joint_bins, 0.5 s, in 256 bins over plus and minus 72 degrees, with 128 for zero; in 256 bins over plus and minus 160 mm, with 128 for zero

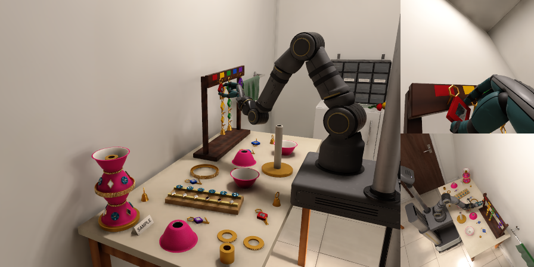R joints 16 25 2 127 15 -88 48, 550 -154 311, 100 -2 2, -3 -76 65, 19, tips 12 16 105, 13 59 105, 6 38 52. Torso joints 526. Base. Camera 17 1027 537, 46 -83 -31, -88 -47 -3

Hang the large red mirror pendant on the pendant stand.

128 138 127 117 125 129 127 13 129 128 128 128 128 128 128 128 128 128 128 128 128
